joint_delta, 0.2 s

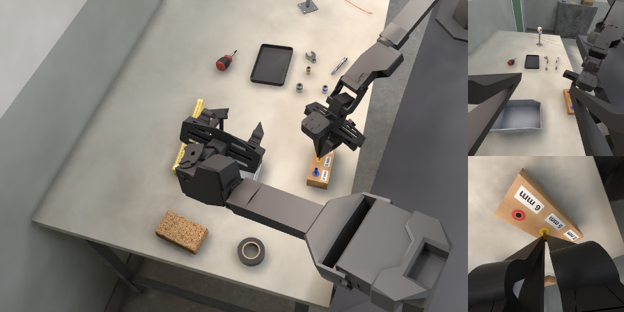R joints 65 46 72 1 38 -2, 313 81 57, 16 38 -91, -92 40 0, 3. L joints 11 10 105 71 67 63, 442 212 290, 4 -90 -44, -99 2 -14, 66. Camera 188 636 938, 30 -45 -84, -90 -43 -10

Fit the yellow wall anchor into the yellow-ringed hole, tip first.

R500506500501495499497
